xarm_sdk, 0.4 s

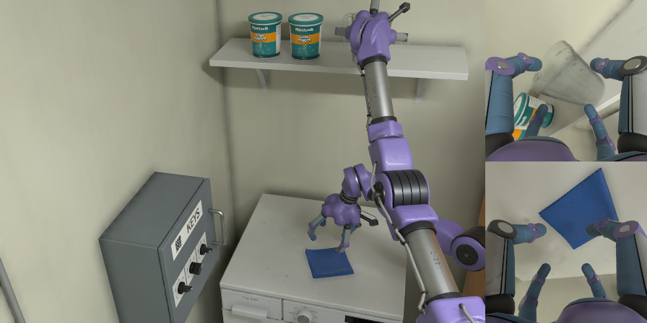R 818 -22 940, 26 17 -95, 18 96 22, 100, tips 0 -60 179, 60 0 179, 0 60 179, -60 0 179. L 844 -161 1617, 73 -63 -27, -67 -74 -7, 118, tips 0 69 179, 69 0 179, 0 -68 179, -69 0 179. Camera -308 838 2087, 77 -37 -51, -46 -88 -6
right.set_servo_cartesian([818.0, -21.9, 939.6, 167.1, 12.6, 166.7])
right.set_gripper_position(434)
right.move_thumb(0.0, -59.5, 178.9)
right.move_index(59.7, 0.0, 178.6)
right.move_middle(0.0, 59.8, 178.6)
right.move_ring(-59.7, 0.0, 178.6)
left.set_servo_cartesian([844.1, -160.8, 1616.9, -165.2, -73.5, -56.4])
left.set_gripper_position(512)
left.move_thumb(0.0, 68.9, 179.0)
left.move_index(68.8, 0.3, 178.8)
left.move_middle(-0.1, -68.4, 179.0)
left.move_ring(-68.8, 0.0, 179.1)

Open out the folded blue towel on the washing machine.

right.set_servo_cartesian([818.0, -22.0, 939.7, 167.1, 12.6, 166.7])
right.set_gripper_position(436)
right.move_thumb(0.0, -59.8, 179.0)
right.move_index(60.0, 0.0, 179.4)
right.move_middle(0.0, 60.0, 179.4)
right.move_ring(-60.0, 0.0, 179.4)
left.set_servo_cartesian([844.1, -160.8, 1621.4, -165.2, -73.5, -56.5])
left.set_gripper_position(514)
left.move_thumb(0.0, 69.1, 179.0)
left.move_index(68.7, -0.5, 179.5)
left.move_middle(-0.1, -69.3, 178.9)
left.move_ring(-69.2, 0.0, 179.2)
